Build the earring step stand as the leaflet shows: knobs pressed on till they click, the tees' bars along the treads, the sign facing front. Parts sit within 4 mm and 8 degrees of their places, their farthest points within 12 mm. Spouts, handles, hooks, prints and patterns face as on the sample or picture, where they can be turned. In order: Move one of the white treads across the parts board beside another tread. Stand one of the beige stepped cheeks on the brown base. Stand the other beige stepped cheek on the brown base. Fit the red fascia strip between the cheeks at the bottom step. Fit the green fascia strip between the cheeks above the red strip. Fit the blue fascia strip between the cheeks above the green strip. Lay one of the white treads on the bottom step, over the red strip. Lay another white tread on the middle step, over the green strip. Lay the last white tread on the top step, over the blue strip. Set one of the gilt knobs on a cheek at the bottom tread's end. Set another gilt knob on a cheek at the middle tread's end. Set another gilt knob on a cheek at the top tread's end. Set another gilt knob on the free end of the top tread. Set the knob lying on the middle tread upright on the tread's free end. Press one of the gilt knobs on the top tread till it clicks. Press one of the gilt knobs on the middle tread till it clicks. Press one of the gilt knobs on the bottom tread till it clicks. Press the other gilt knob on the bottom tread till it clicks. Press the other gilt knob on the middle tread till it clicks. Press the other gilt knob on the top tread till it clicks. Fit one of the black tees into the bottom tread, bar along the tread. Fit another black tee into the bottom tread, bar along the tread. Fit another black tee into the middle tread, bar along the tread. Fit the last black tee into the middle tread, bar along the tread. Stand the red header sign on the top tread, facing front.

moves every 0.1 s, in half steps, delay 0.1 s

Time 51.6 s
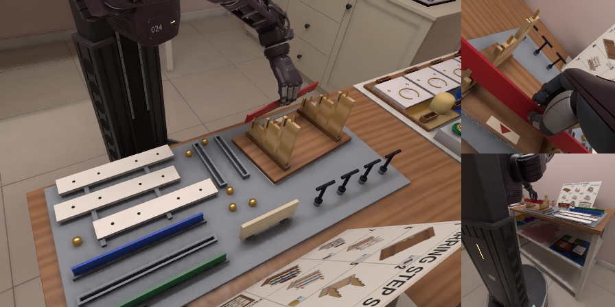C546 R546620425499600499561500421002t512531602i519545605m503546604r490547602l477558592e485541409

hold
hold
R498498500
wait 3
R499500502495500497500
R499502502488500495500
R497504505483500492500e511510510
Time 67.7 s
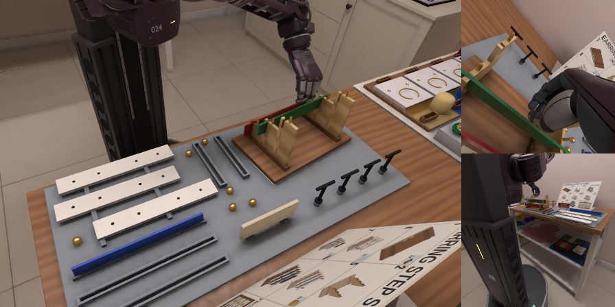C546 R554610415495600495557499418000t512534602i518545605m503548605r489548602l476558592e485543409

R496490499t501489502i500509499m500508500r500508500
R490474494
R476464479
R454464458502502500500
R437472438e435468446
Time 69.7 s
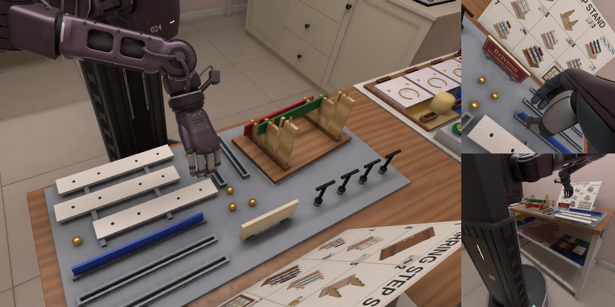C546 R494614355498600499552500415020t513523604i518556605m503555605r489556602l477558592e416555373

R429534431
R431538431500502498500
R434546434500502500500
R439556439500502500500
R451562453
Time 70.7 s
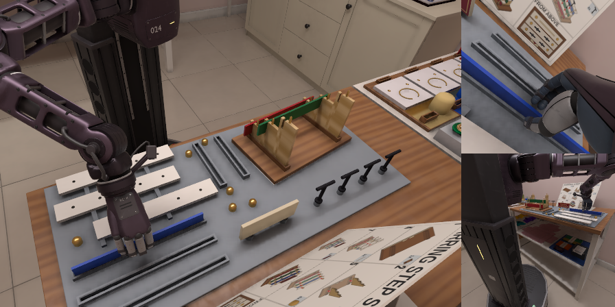C546 R468639328500600501549501413020t513523604i518556605m503555605r489556602l477558592e398571375

hold
hold
R501498504
R503496505
R503496505498498499500
hold
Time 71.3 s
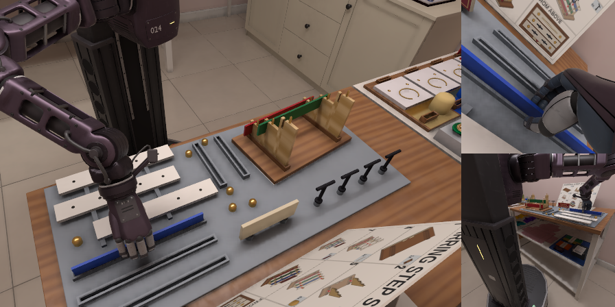C546 R468640328500600500549500413020t513523604i518556605m503555605r489556602l477558592e399572375

R500498502500500500500
hold
hold
Rt500506500i500493500m500493500r500494500
Rt500509500i500490500m500491500r500492500
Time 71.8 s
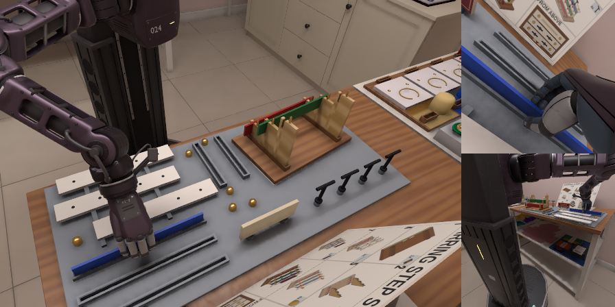C546 R468640329500600500549500413020t513523604i518556605m503555605r489556602l477558592e399572375

Ri500492500
Rm500497500
hold
Rt500502500
Rt500503499
Rt500504499
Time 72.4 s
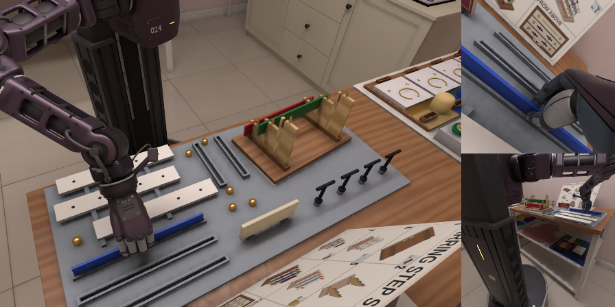C546 R468640329500600500549500413004t513531605i518547605m503547605r489548602l477558592e399572375

Ri500499501m500499500
hold
Rt499503499i499497500m500498500
Ri499496499m501497500
Ri500498498
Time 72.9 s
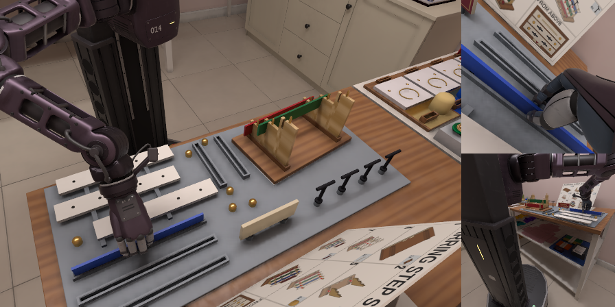C546 R468640329500600500549500413002t512532604i517547606m503547606r489548602l477558592e399572375

Rt499503499i501504500m501497499
R500500502
Rt499501500i500499500m499500499
Rm498501498
R500500502m497501497
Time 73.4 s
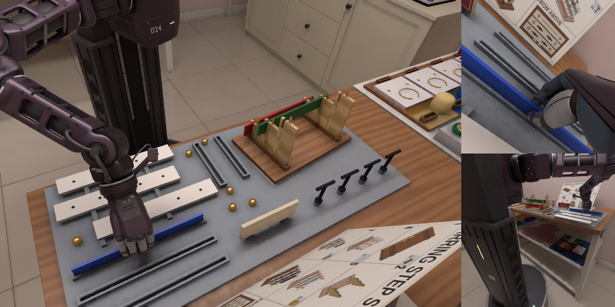C546 R468640329500600500549500413004t512531605i518548606m504547606r489548602l477558592e399572375

Rm498500498
Rt500502499i500499499m500499500
R500490502t500503498
R500472502t501503498i500498498m502499501
R511450510t501504498m502499501
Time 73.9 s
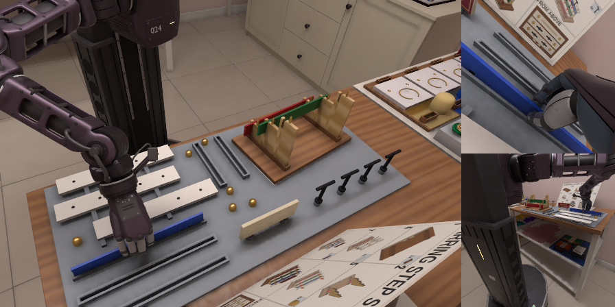C546 R468639329500600500549500413003t511532604i518547605m502547604r489548602l477558592e399572375

R529432526t501504499i500497499m503498502
R548426542500498500500t501504500m502497502
R560428551
R568432555500498500500
R568438557500498500500
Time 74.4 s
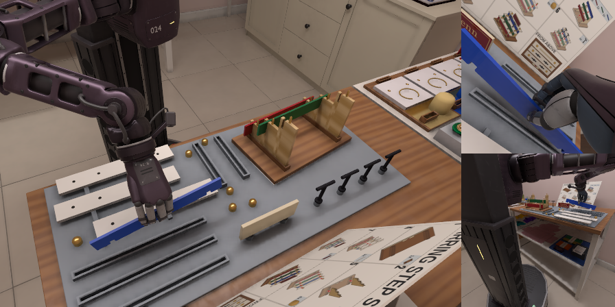C546 R479622337501600500550500413002t512532605i518547605m505547608r489548602l477558592e400568375

R570440558500496502500e549468490
R571442560500496500500e558462492
R571444560500496500500
R571444562500496500500
R574444564e574446506
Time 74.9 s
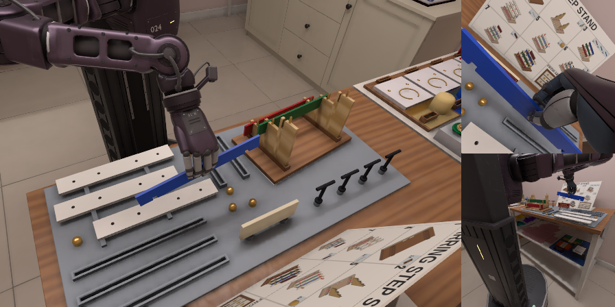C546 R497606352500600500553500415002t512532605i518547605m505547608r489548602l477558592e414559372

R573446562500496500500e574428516
R573446562e572424525
R571446562e573434529
R571448562500498500500e574446533
R574452564500496500500e572446542
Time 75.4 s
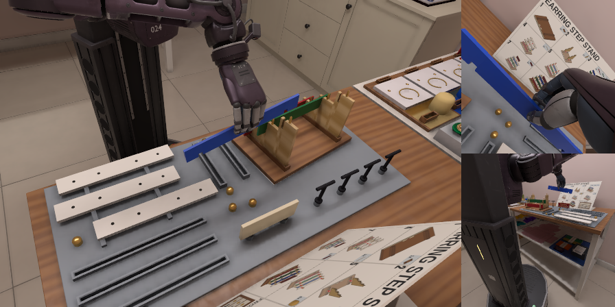C546 R516592369500600500555500416002t512532605i518547605m505547608r489548602l477558592e434543377

R576454563e573452545
R576456565500496500500e572456550
R577460567e574462556
R577466567500496498500e574476556
R579476569500496498500e575492553
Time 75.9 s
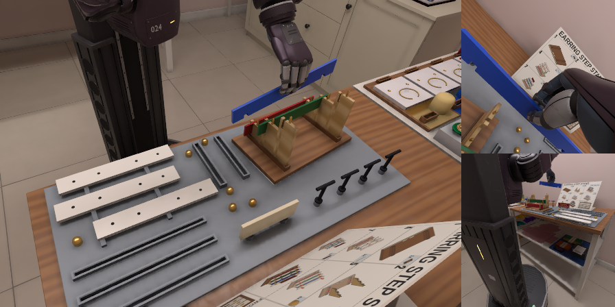C546 R537581385500600500557500418002t512532605i518547605m505547608r489548602l477558592e455530390

R582490570500494500500e578506555
R577512567e575516551
R570540563500496498500e569530544
R556562550500496498500e558538533
R535580532
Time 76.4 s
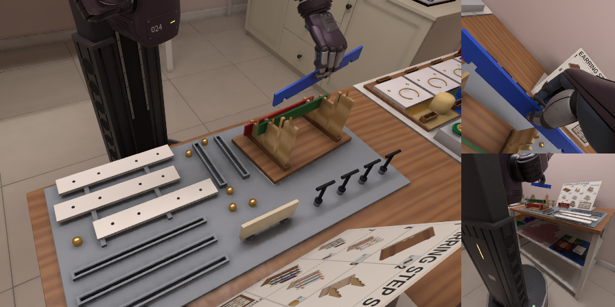C546 R557585402500600500560500420002t512532605i518547605m505547608r489548602l477558592e475532404

R517576516500498498500
R506556507500498498500
R501534504
R499514502
hold
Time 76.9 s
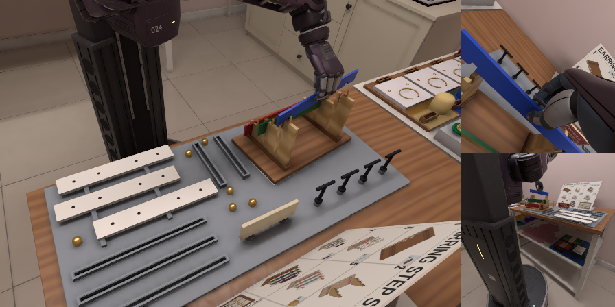C546 R561600405500600500561500421002t512532605i518547605m505546608r489548602l477558592e482541405

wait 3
R499498502
hold
hold
R499498504495500503500
R499500504489500507500
R500504506484500508500
R500506508482502509500
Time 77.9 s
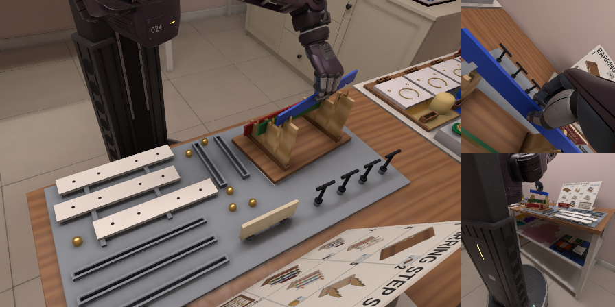C546 R560600405498600497561499421002t512532605i518547605m505546608r489548602l477558592e483541406

R502504508484502508500
R501504506487500505500
R499502504493500504500
hold
R499508502498500500500
